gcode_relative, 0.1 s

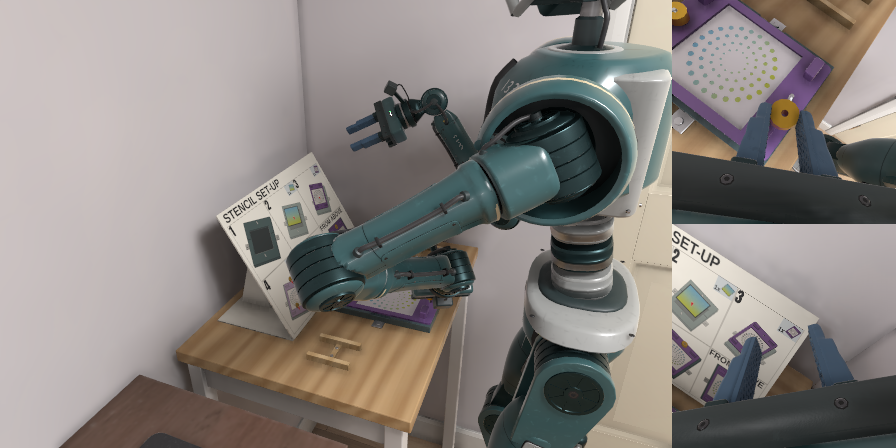R 503 -249 321, 87 27 -41, 47 -71 52, 46. L 241 -21 72, 32 -64 -70, -90 -44 0, 25. Base. Camera 45 861 674, 38 -81 -44, -91 -40 -4

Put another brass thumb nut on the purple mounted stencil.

T2 G91 G1 X-0.9 Y-1.8 Z-0.3 A0.2 B-0.4 C-0.5 S0.4
